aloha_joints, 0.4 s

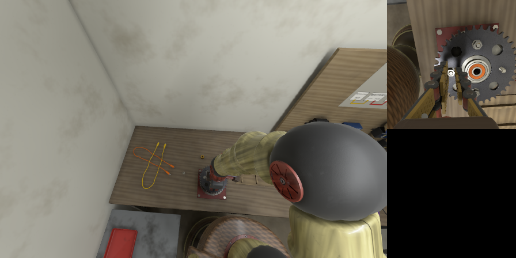R joints -38 -4 43 124 -1 17 -66, 284 194 136, 0 -1 -100, 97 24 0, 11. Torso joints 295. Base. Camera 43 218 976, 53 20 -82, 35 -94 0
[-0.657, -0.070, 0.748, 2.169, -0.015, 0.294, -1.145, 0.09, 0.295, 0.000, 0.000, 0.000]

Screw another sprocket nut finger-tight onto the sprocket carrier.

[-0.659, -0.070, 0.752, 2.165, -0.007, 0.299, -0.192, 0.00, 0.295, 0.000, 0.000, 0.000]
